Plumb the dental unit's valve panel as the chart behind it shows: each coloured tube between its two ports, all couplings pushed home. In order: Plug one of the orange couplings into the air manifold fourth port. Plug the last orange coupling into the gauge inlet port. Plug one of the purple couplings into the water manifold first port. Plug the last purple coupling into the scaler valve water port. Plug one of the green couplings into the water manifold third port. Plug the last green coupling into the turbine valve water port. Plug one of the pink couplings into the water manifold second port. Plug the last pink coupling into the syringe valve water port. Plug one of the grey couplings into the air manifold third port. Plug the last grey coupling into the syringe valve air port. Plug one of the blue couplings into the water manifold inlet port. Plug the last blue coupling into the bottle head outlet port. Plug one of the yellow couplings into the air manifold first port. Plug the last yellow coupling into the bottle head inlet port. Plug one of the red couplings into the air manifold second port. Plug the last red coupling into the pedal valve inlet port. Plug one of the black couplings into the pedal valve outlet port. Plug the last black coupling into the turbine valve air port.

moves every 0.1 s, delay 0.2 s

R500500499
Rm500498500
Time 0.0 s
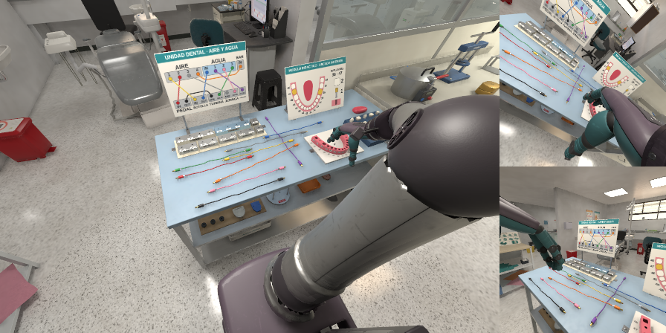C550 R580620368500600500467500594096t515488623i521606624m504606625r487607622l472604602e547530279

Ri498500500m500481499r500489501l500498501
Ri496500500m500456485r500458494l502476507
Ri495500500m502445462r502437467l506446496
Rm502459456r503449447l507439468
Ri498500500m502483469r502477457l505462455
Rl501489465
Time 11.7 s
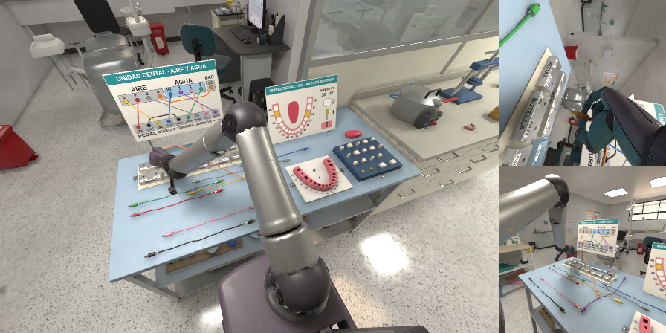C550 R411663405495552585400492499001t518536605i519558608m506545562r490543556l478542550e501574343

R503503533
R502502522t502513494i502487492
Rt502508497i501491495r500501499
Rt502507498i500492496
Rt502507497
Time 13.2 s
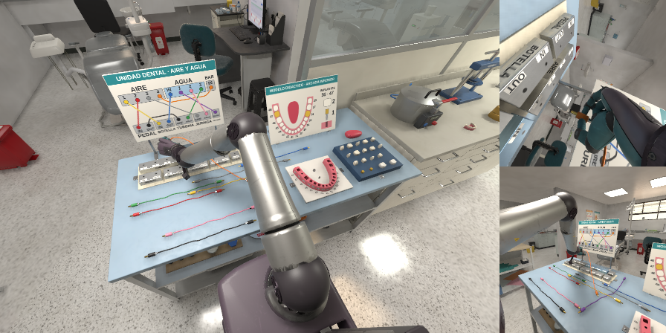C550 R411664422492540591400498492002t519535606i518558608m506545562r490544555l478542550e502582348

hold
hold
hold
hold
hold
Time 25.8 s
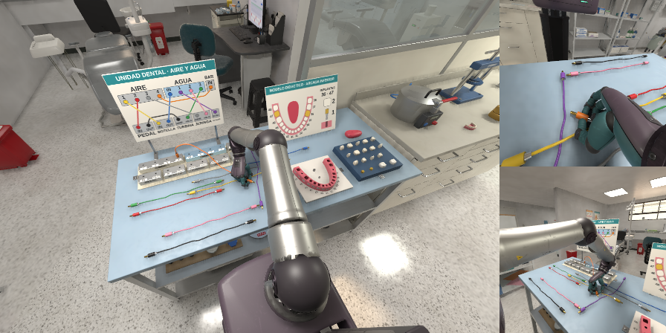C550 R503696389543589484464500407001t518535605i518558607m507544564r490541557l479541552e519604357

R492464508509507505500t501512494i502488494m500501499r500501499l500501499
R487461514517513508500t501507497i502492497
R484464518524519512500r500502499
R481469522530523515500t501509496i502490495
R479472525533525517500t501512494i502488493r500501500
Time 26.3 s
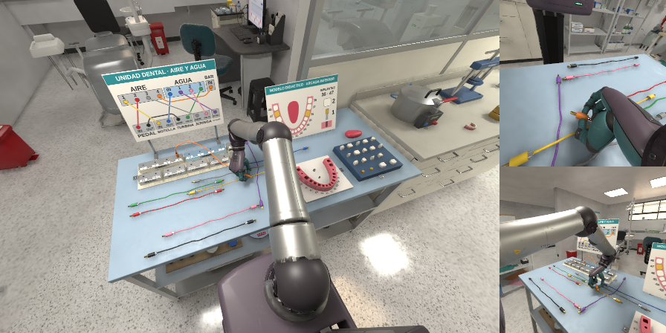C550 R500685392536593491456509411001t518535606i519558608m506545562r490542556l478542551e524589354

R477476528535526517500t502513493i502487491
R476480530535526517500t502515492i502485490
R475484532535526517500t502517491i501484490
R475487533535526518500t503517490i504484490
R476489534535526518500
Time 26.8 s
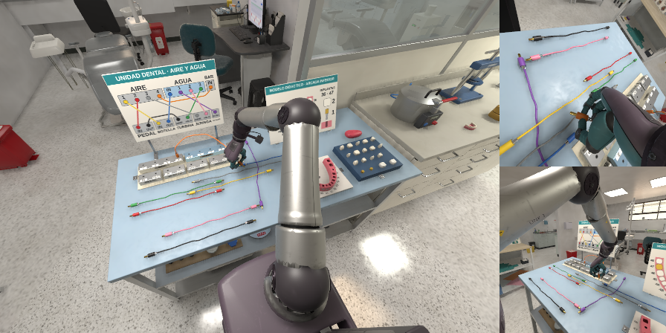C550 R489675405518595526424531442001t517536605i518558607m506545562r490543556l478542551e535568345

R477491534536526517500t503517490
R479494536536526517500
R480496537536526517500
R484499538535525517500
R487501538535525516500e493534523
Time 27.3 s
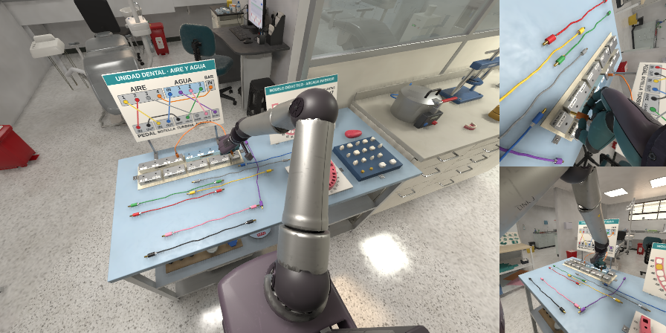C550 R480671421515576564404527490001t518536605i518558607m506545562r490543556l478542551e537564342

R492505538533523515500e492544527
R496509537529521514500e491553529
R501514536522516510500e492552525
R504518535514509506500e494547520
R506520530e496537514
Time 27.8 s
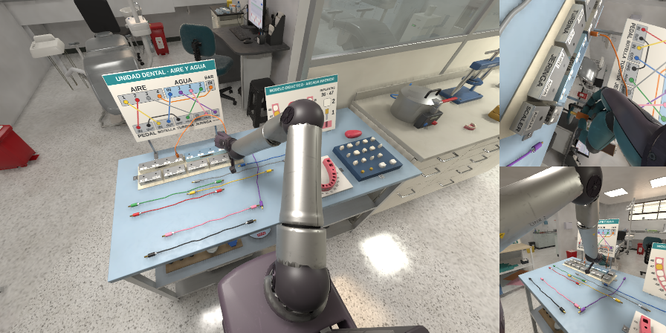C550 R476671438527546584405501530001t518536605i518558607m506545562r490543556l478542551e534580351

R507518523503501501500e499529510
R505513513
Rt502514493i503486492
R501502501t501510496i502490495r500500499
Rt501507497i501492496
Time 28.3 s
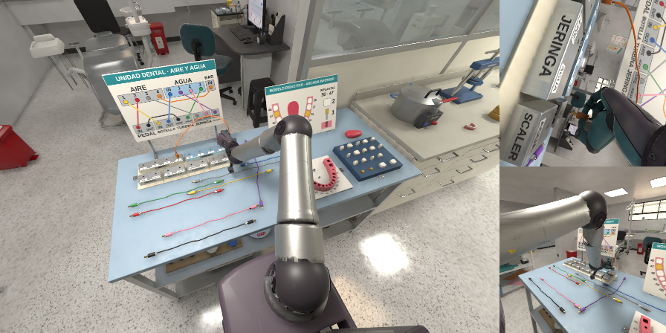C550 R478678448530540587407494535001t518536605i518558607m506545562r490543556l478542551e534591355

hold
hold
hold
hold
R500501499499500498500
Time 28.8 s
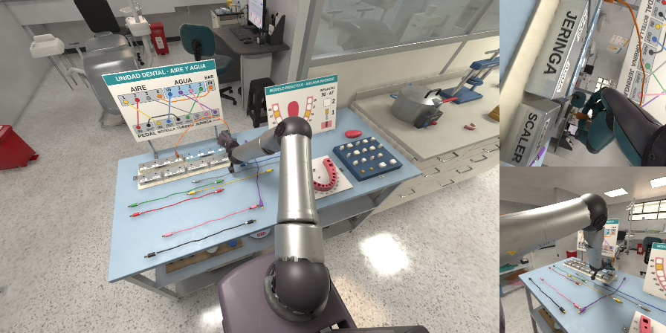C550 R478678449530540587406494535002t517535606i518558608m506545562r490543555l478542550e534591355

R500503499497500497500
R500506499
R500508499
R500508499
R500506499
hold
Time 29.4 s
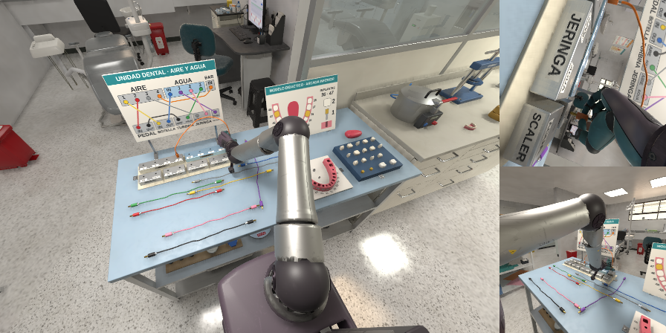C550 R478681449531542586406498535002t517535606i518558608m506545562r490543555l478542550e532592355

hold
hold
hold
R502504499t502511495i502490494m500500501r500500501
R503508499t503517491i503485491l501499501
R505512498t504521487i504481487
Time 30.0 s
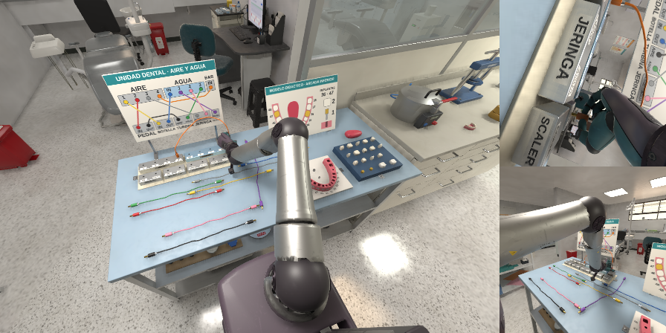C550 R478682449531542586406498535002t517535606i518558608m506545562r490543555l478542550e532592356

R505514498t505524485i505479484
R505514499t505525483i505476482
R505515498t506526482i506475481
R504514497499500499500m500500499l500501500
R504513496t506525482
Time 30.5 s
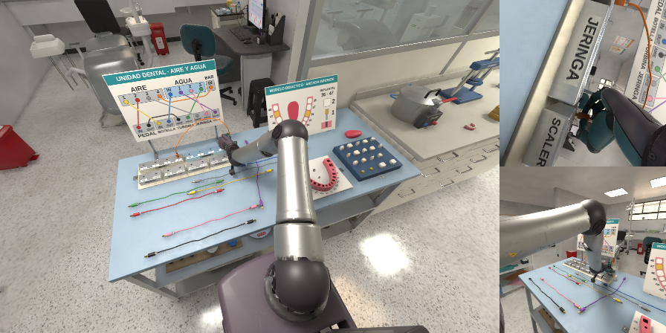C550 R479684449531541586406497535000t515537605i518558607m506545563r490543556l479541551e532595357

R503509496
R502509496
R501505497e502504501
R500501498
R500500499
